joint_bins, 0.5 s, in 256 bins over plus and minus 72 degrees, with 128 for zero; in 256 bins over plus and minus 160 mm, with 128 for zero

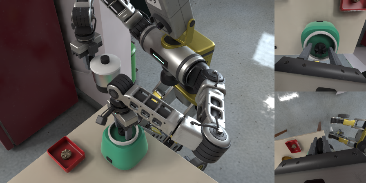R joints 148 29 -120 105 -43 85 -47, 361 -114 973, 0 0 -100, -96 -28 0, 16. L joints 105 47 -83 112 -73 102 -111, 385 173 892, 0 0 -100, 2 -100 0, 55. Torso joints 219. Base. Camera 624 630 1609, -38 -59 -72, -84 55 0

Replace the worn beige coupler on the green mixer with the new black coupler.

128 128 128 128 128 128 128 0 131 127 130 125 132 132 128 126 128 128 128 128
